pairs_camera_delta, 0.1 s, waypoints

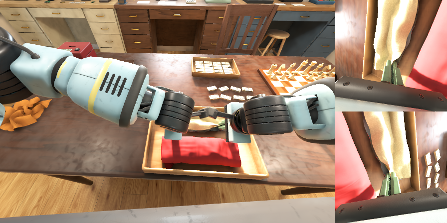R 200 53 456, 1 21 98, 4 -98 21, 3. L 20 45 462, 2 20 98, -5 98 -20, 2. Base. Head -3 52. Camera 423, 0 -62 -79

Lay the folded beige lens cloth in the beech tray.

R: position x=+1 y=+0 z=+0 rotation rx=+0.3 ry=-0.1 rz=+0.0 grip=+10 | L: position x=+0 y=+2 z=+1 rotation rx=+0.3 ry=-0.1 rz=+0.0 grip=+10 | base forward=+0 left=+0 turn_left=+0.0
